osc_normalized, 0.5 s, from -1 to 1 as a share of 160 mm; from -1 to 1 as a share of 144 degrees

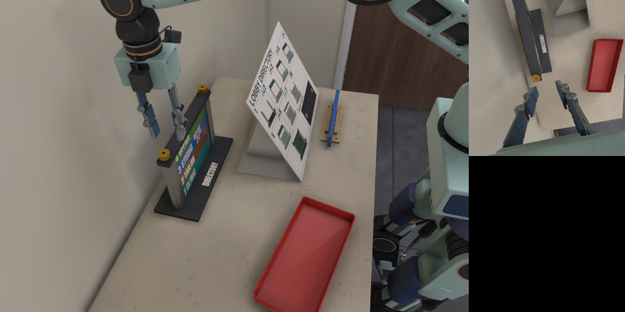R 638 155 313, -1 0 -100, -100 -7 1, 46. Base. Camera 309 646 812, 24 -65 -72, -96 -29 -7

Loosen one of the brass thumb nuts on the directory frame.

[0.179, -0.061, -0.165, 0.000, -0.002, -0.024, 0.33, 0.000, 0.000, 0.000]
